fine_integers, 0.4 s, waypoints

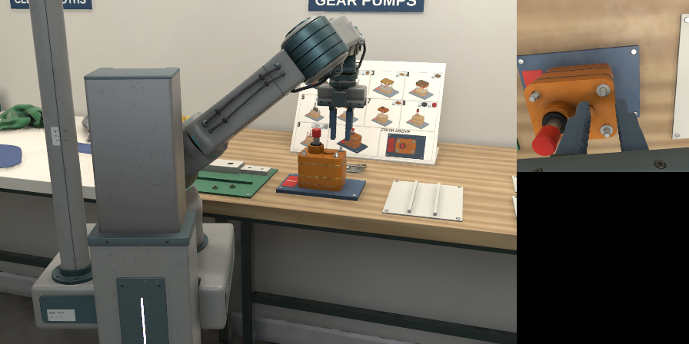R 342 -384 130, 0 0 -100, -30 -95 0, 25. Camera -1068 -212 492, 95 2 -31, 2 -100 -1
34155,-38403,13004,-31026,4753,27,2476

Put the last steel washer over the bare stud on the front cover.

35078,-34393,17004,-31018,4765,53,2394
